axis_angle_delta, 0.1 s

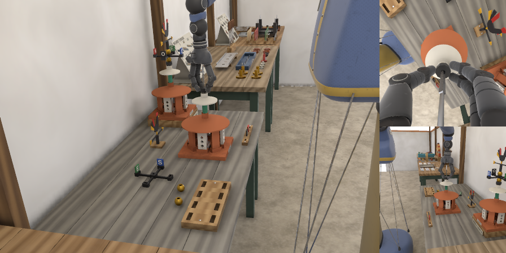R 593 -352 307, -3 0 -100, 78 -63 -3, 30, tips 0 -27 176, 15 24 178, -15 26 178. Base. Camera 326 1248 784, 19 -91 -38, -98 -18 -6

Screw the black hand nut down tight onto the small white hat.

position: 0.0 0.0 0.0; rotation: -0.04 0.02 -1.00 10.5; gripper: 2.7; thumb: 0.0 -0.1 0.0; index: 0.0 -0.5 0.0; middle: 0.0 -0.4 0.0
base: 0.0 0.0 0.0
